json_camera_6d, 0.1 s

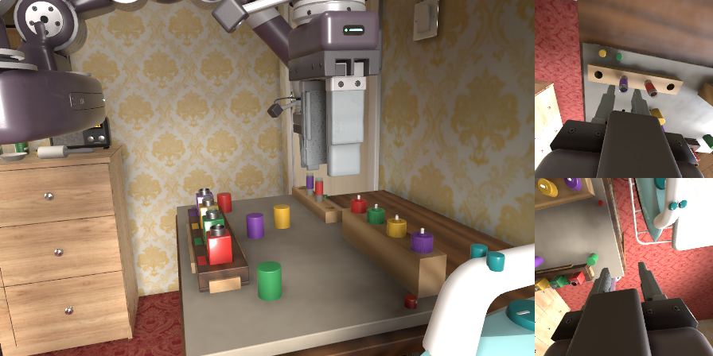R 60 -20 365, 4 97 22, 25 20 -95, 50. L 102 -35 911, 5 97 22, 24 20 -95, 32. Base. Camera 291, -4 -97 -22
{"right": {"position": [0.060, -0.020, 0.365], "rotation": [0.969, -0.095, 0.230, 0.245, 0.203, -0.948], "gripper": 0.050}, "left": {"position": [0.102, -0.035, 0.911], "rotation": [0.970, -0.099, 0.224, 0.240, 0.200, -0.950], "gripper": 0.032}, "base": [0.000, 0.000, 0.000]}

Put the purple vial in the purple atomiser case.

{"right": {"position": [0.060, -0.020, 0.365], "rotation": [0.969, -0.094, 0.230, 0.245, 0.203, -0.948], "gripper": 0.050}, "left": {"position": [0.103, -0.021, 0.913], "rotation": [0.970, -0.099, 0.224, 0.240, 0.200, -0.950], "gripper": 0.032}, "base": [0.000, 0.000, 0.000]}
